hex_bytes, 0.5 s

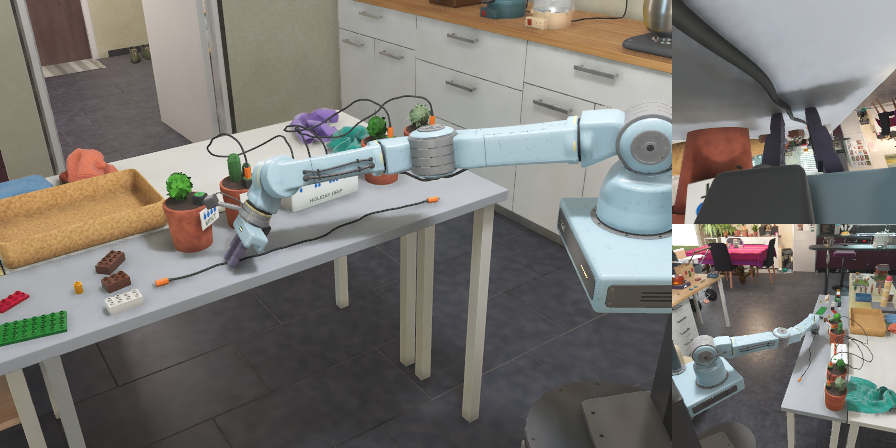R -249 709 1234, -55 80 -22, 36 0 -93, 22. Base. Camera 1484, -2 46 89, 100 4 0

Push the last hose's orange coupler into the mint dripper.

8018047FA80D7FE818E72800800800
